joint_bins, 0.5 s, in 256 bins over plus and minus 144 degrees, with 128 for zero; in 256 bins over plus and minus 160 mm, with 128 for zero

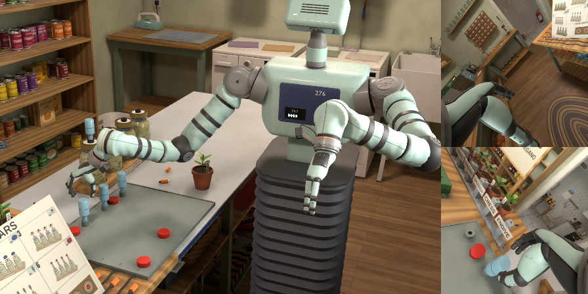R joints 21 33 31 84 27 -108 77, 423 -626 126, 0 0 -100, 26 -96 0, 46, tips 13 10 104, 18 68 105, 3 69 105. L joints 71 39 -41 98 85 -118 96, 555 109 322, 0 0 -100, -100 0 0, 81, tips 13 10 103, 18 -89 104, 3 -90 105. Torso joints 312. Base. Camera 1640 263 901, -87 -31 -39, -34 94 2

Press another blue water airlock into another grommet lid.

126 128 126 125 125 134 128 79 128 139 128 128 118 128 128 118 128 128 128 128 128 128 128 128 255 128 128 128 128 128 128 128 128 128 128 128 128 128
